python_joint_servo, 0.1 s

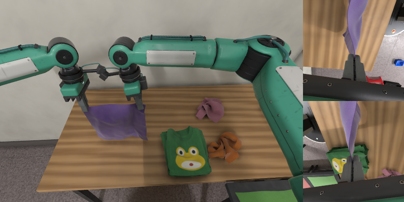R joints 95 11 -91 95 101 -100 -7, 506 20 1025, -12 -18 -98, 99 0 -12, 2. L joints 95 50 -90 113 100 -95 -27, 507 225 1024, -12 0 -99, -99 0 12, 2. Torso joints 638. Base. Head -3 46. Camera 137 -3 1430, 69 -4 -72, -5 -100 0
right.servo_j([1.660, 0.200, -1.593, 1.659, 1.755, -1.750, -0.114])
right.gripper.move(0.002)
left.servo_j([1.651, 0.877, -1.573, 1.972, 1.749, -1.656, -0.465])
left.gripper.move(0.002)
torso.move(0.638)
base.move(0.000, 0.000, 0.000)
head.move(-0.053, 0.798)

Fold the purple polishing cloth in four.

right.servo_j([1.654, 0.206, -1.589, 1.701, 1.828, -1.750, -0.079])
right.gripper.move(0.001)
left.servo_j([1.645, 0.896, -1.574, 2.021, 1.804, -1.678, -0.430])
left.gripper.move(0.000)
torso.move(0.640)
